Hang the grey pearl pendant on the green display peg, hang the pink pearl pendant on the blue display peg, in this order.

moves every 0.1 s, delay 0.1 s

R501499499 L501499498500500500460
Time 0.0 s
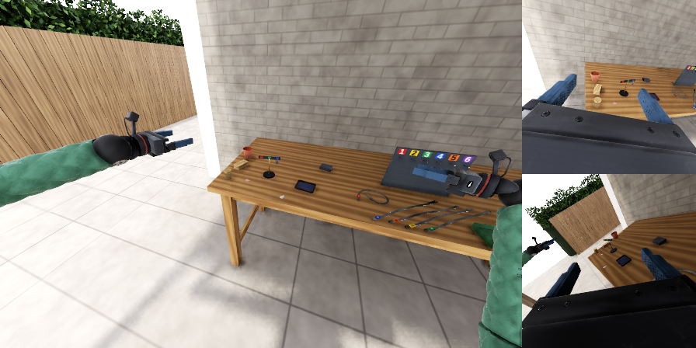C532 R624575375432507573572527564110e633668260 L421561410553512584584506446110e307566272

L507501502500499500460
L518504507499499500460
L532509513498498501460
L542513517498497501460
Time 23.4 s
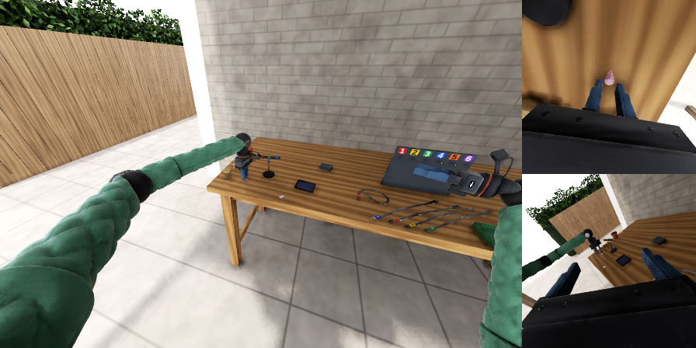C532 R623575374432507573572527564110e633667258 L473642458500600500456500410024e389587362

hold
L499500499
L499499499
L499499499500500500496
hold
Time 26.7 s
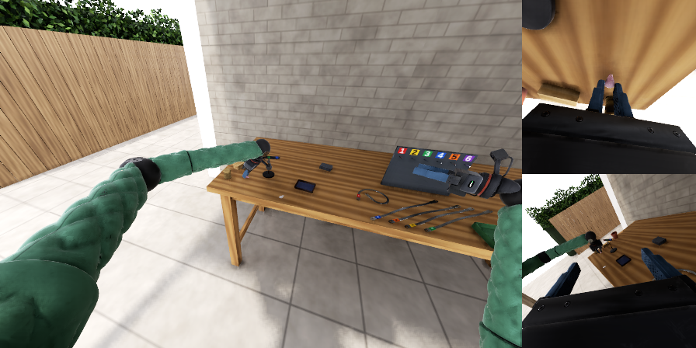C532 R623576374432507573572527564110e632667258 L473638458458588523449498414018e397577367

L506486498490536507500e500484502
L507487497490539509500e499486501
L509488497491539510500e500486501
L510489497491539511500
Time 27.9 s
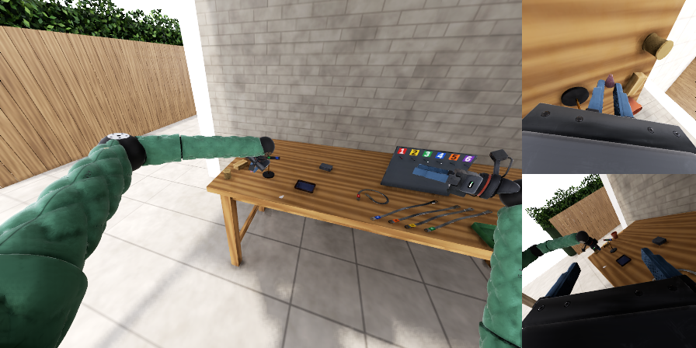C532 R623576374432507573572527564110e632668258 L486626456472583549433447551018e393557366

R499498499 L513491497496536518500e509484502
L513491497496537520500
L513491497497536520500
L513492497498536521500
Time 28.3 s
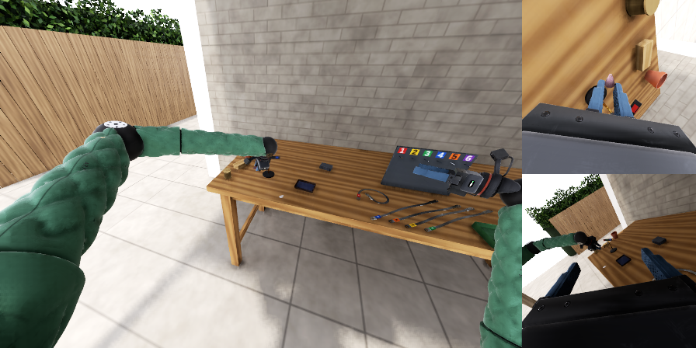C532 R623575374432507573572527564110e633667258 L490623455477580556475440576018e394549366

L513493498499534522500e512485502
L514493498500534523500e514482502
L515492498501534523500e515482502
L514493498501533524500
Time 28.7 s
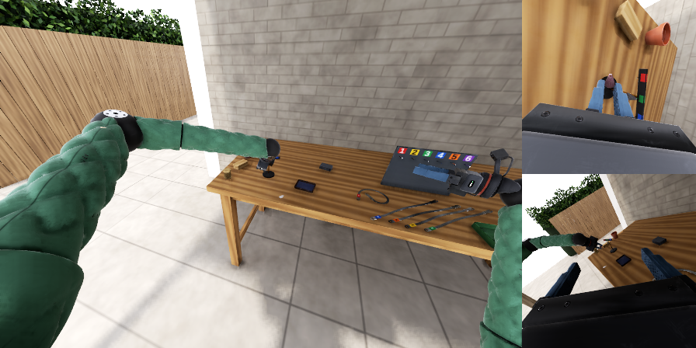C532 R623575374432507573572527564110e633667258 L497620455484574565541445573018e397541366

L515494498501533525500
L515494499502533526500
L515494500504532526500e519481501
L515494500505531526500
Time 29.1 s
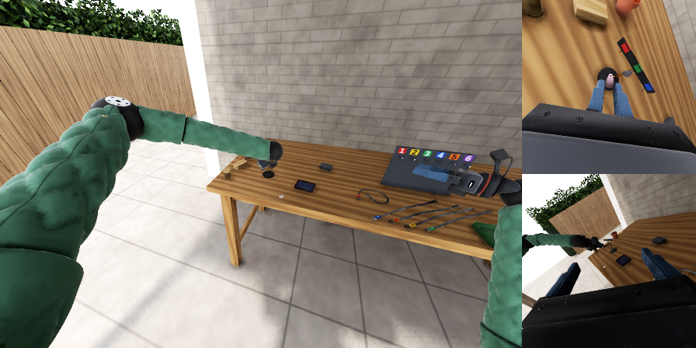C532 R623575375432507573572527564110e633667258 L504618454491569572585467542018e401533366

L517495501505530527500
L516497502506528526500
L517498504507524521500e516505505
L516501507507516512500e509519507
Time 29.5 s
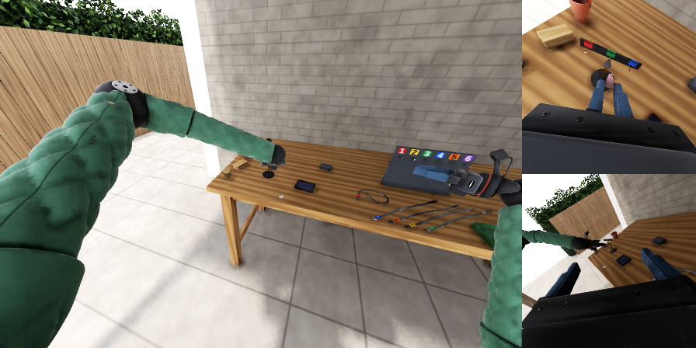C532 R623575375432507573572527564110e633667258 L510617455498563578600497505018e408524366

L513504510506509505500e510523508
L508504510
L504503507501501500500
L501502504
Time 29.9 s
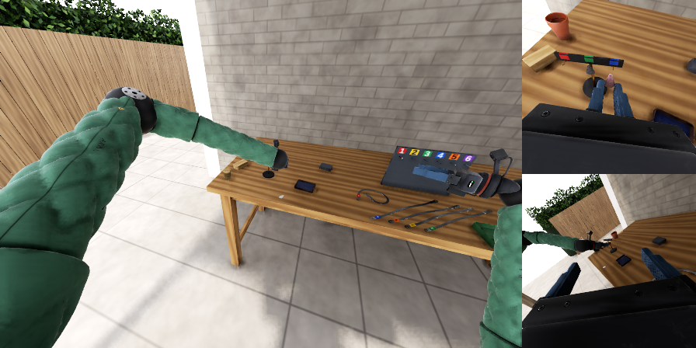C532 R623576375432507573572527564110e633667258 L516618459504555583598514486018e411529367

L500501503
L499501503
L499501503
L499501502
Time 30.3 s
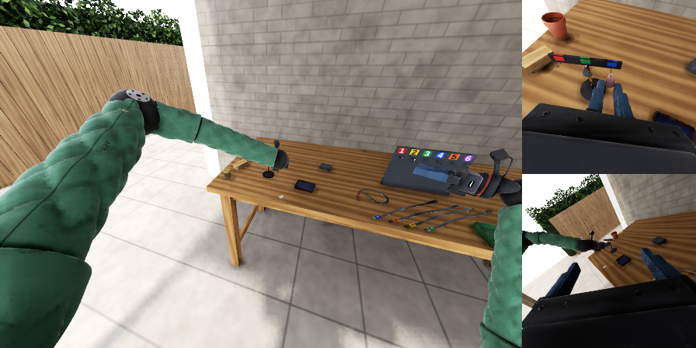C532 R623575374432507573572527564110e632667258 L517620461505556583598514485018e412530368

L499500501
L499499500
hold
hold
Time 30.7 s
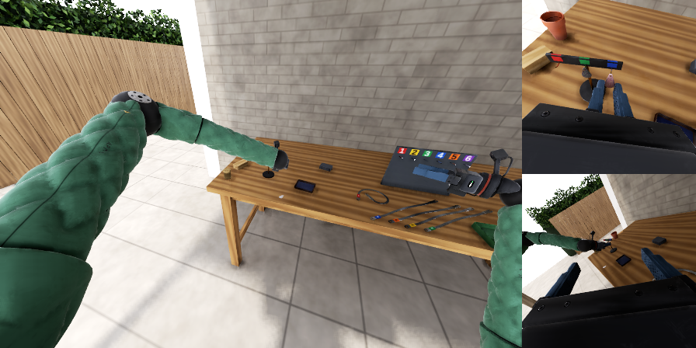C532 R623575374432507573572527564110e632667258 L517621462505556583598514485018e412531368

L499499500501501500500
L499499502
L499500502
L500500502
L500500501
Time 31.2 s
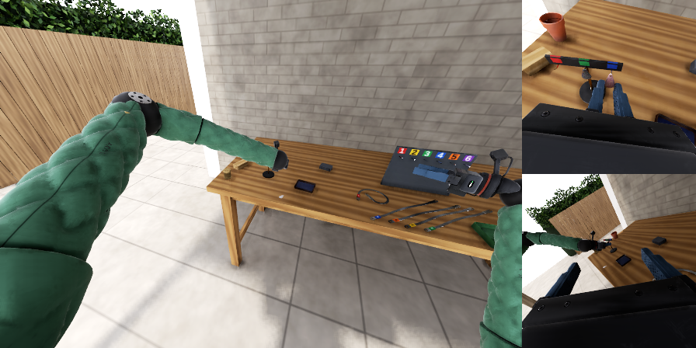C532 R623575374432507573572527564110e632667258 L517621463505555583598514485018e412531368

L499500501
hold
L499499500
hold
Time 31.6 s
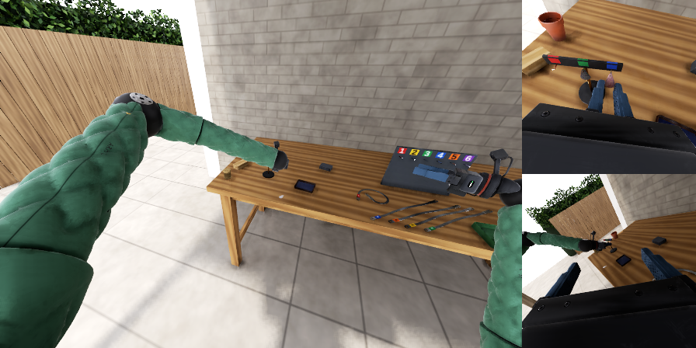C532 R623575374432507573572527564110e632667258 L517621464505555583598514485018e412532369

hold
L499499500
L499500501499500501500
L499500501
L500499501
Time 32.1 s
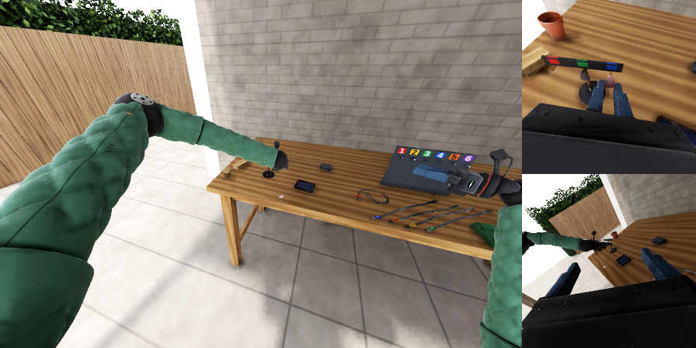C532 R623575374432507573572527564110e633667258 L517622464505556583598515484018e413532369

L500499501
L499499501
hold
L499498500
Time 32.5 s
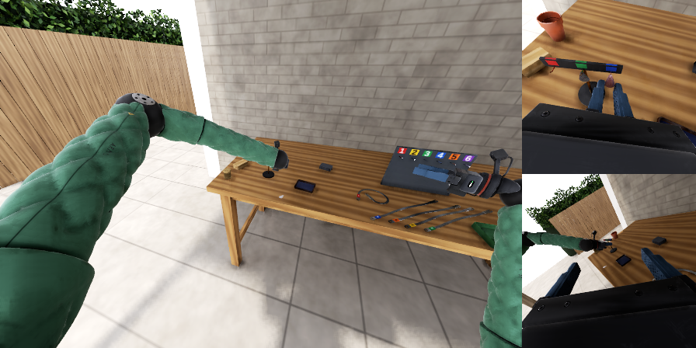C532 R623575374432507573572527564110e632667258 L517622465505556583598515484018e414532369

hold
hold
L499498499500500500513
hold
hold
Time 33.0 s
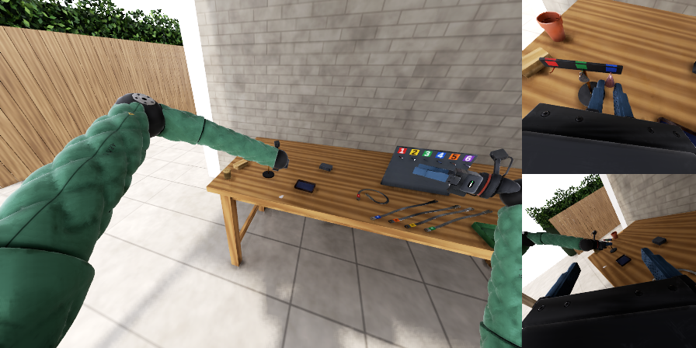C532 R623575374432507573572527564110e632667258 L517622465505556583598515484018e414532369

hold
L499498498
L498493490500499499500
L497487481499499498500
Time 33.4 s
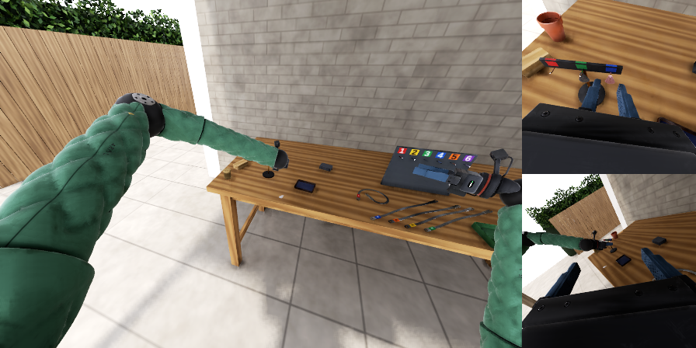C532 R623575374432507573572527564110e632667258 L517622465505556583598515484031e414532369

L496479470497499497500
L495474464494499495500e485484493
L495474462491498493500e484483492
L495476466491498493500
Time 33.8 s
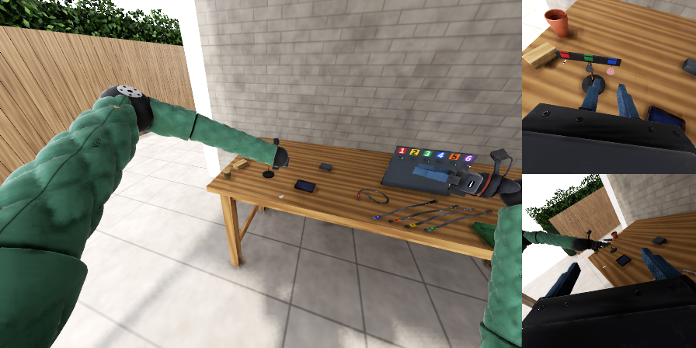C532 R623575374432507573572527564110e632667258 L516615454506559581598510485031e407526366

L495480474493498495500
L496484482495498496500
L498491490
hold
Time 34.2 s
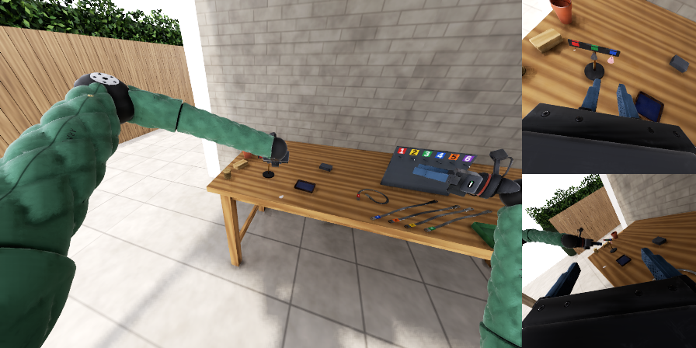C532 R623575375432507573572527564110e633667259 L515607444509565575599501487031e400520363

hold
hold
L499498498
hold
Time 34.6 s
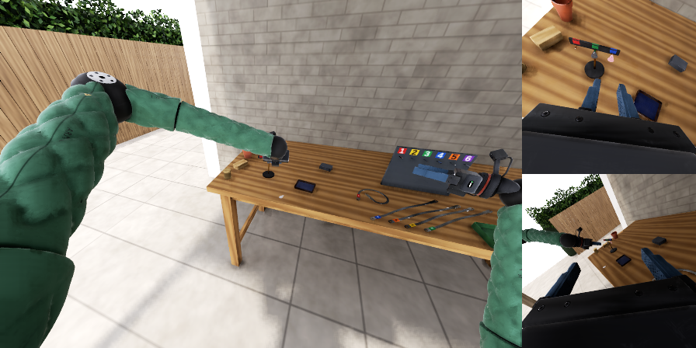C532 R623576375432507573572527564110e632667258 L515606443509567574599500488031e400520362

hold
hold
hold
hold
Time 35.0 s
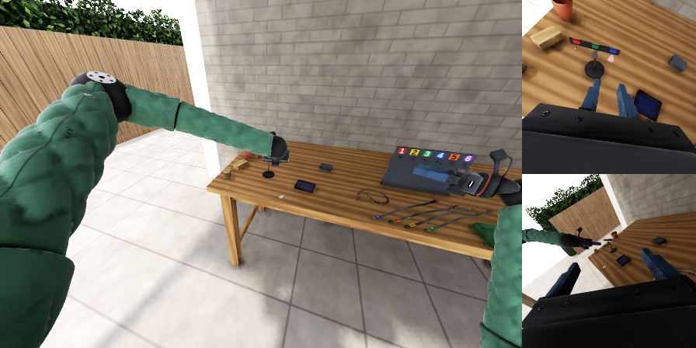C532 R623576375432507573572527564110e633667258 L515606443509567574599500488031e400520362

hold
hold
hold
hold
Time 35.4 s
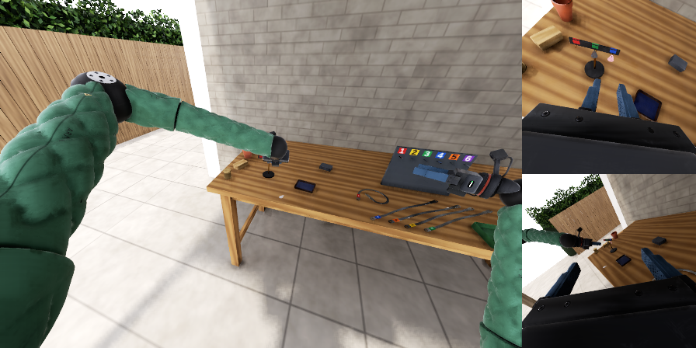C532 R623576375432507573572527564110e633667258 L515606443509567574599500488031e400520362

done
